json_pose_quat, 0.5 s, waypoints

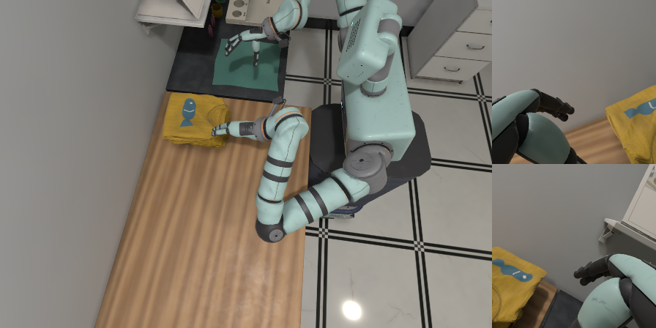R 499 -142 227, 32 31 -89, 94 -15 29, 81, tips 12 -10 103, 18 89 104, 3 90 105. L 509 135 228, 34 -29 -89, -93 -21 -29, 81, tips 13 10 103, 18 -89 104, 4 -90 105. Base. Camera 442 491 901, 2 -36 -93, -100 -6 0
{"right": {"position": [0.499, -0.142, 0.227], "rotation": [0.005, -0.722, -0.653, -0.229], "gripper": 0.081, "thumb": [0.012, -0.010, 0.103], "index": [0.018, 0.089, 0.104], "middle": [0.003, 0.090, 0.105]}, "left": {"position": [0.509, 0.135, 0.228], "rotation": [0.001, -0.742, 0.630, -0.230], "gripper": 0.081, "thumb": [0.013, 0.010, 0.103], "index": [0.018, -0.089, 0.104], "middle": [0.004, -0.090, 0.105]}, "base": [0.000, 0.000, 0.000]}

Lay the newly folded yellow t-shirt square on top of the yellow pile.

{"done": true}
